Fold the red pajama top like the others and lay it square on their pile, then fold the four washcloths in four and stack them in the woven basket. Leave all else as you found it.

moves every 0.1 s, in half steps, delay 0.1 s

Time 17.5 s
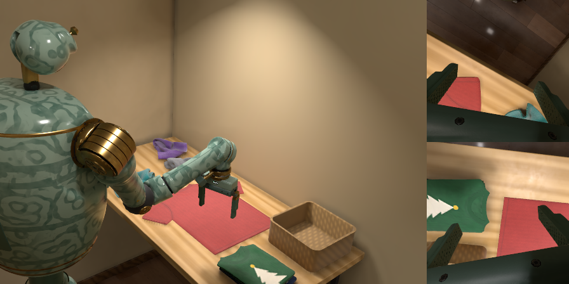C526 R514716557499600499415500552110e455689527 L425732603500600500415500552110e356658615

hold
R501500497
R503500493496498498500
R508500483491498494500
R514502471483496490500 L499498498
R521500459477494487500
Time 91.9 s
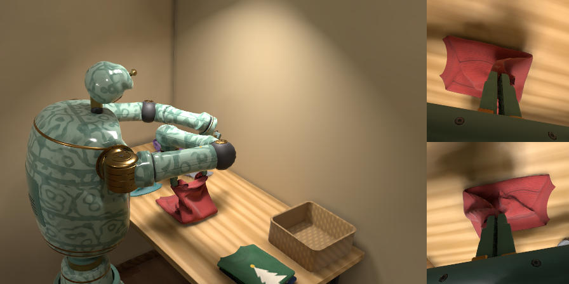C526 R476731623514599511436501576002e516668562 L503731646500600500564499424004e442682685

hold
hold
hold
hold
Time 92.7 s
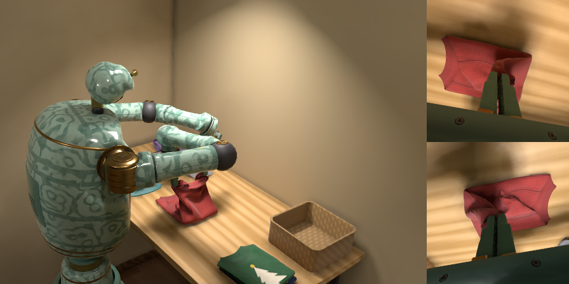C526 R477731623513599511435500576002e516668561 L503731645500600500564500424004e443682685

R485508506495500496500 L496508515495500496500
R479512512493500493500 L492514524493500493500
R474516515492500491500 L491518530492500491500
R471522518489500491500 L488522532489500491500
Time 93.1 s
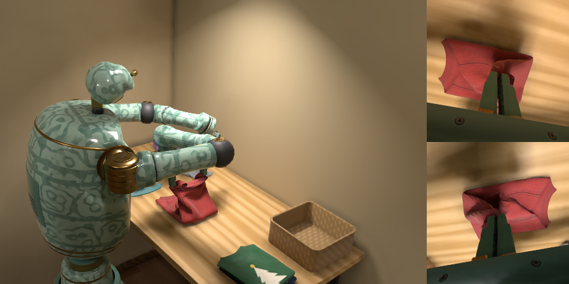C526 R474733624516598508436504576002e513667567 L503733648503600497564496424004e439685688

R471526518489500491500 L485526532489500491500
R473530521492500491500 L481530530490500492500
R474534522493500493500 L479534526493500493500
R476536521493500493500 L481538525493500493500
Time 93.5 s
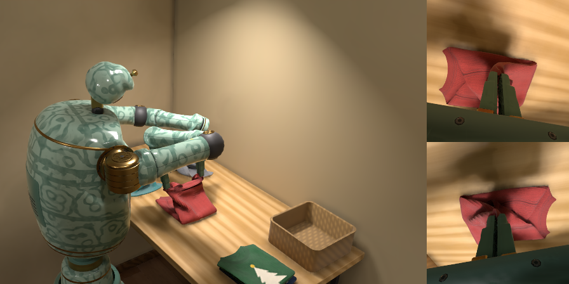C526 R468739629523597500437515576002e505667579 L500739655509599488564485424004e430692694

R477538520493500493500 L481540525493500493500
R479540519493498493500e465532534 L481540522492498491500
R482540517493498493500 L482540520492500491500
R484542516493500493500 L485542517493500493500
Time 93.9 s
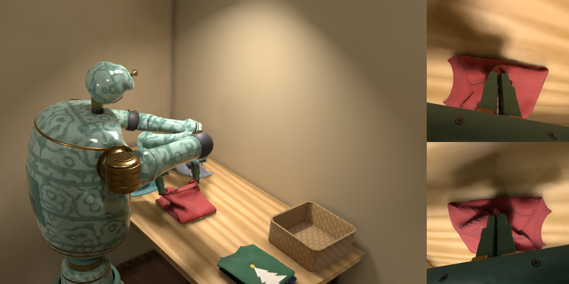C526 R463748634528596494437523574002e497673588 L496748661515597483563477426004e420700698

R486542515494500495500 L486542515493500493500
R487538513494500495500e470542516 L488538511493500493500
R490534510494500495500e476550507 L490534510494500495500
R493528507497500495500e479542505 L493528507495500496500
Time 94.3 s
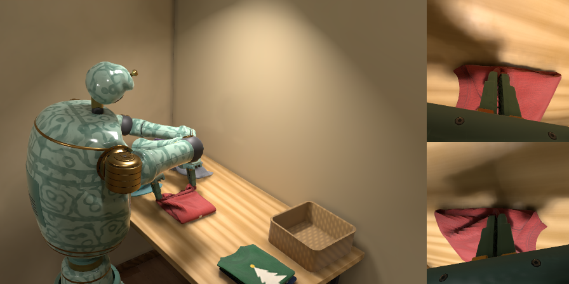C526 R460757637533594488439531573002e489681594 L493757664520595477561469427004e412706699

R495520503498500497500e485530503 L495522503496500498500
R498510501e492516503
Re498506501 L500502500
hold
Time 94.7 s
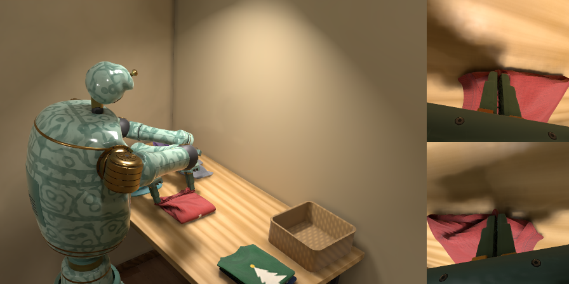C526 R459762638535593485440534572002e485688595 L492762665522594474561466428004e409709698

R499498498
hold
hold
hold
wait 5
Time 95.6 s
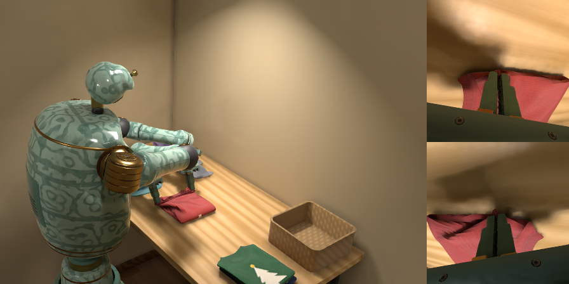C526 R459762638535593486440534572002e486688595 L492762665522594474561466428004e410709698

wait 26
R497500502501500502500 L497500502503500501500
R496502505505500504500 L493502505505500504500
R496502508506500505500 L493502505506500505500
R496502508507500507500 L493502505509500506500
R496502508507500507500 L493502505509500506500
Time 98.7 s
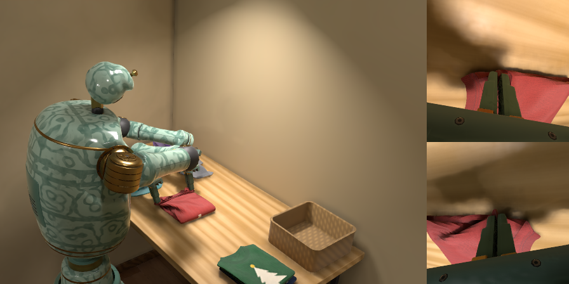C526 R459762639533594488439530573002e486688594 L491762666519595477561470427004e410708698

R495502506506500505500 L492502503506500505500
hold
hold
hold
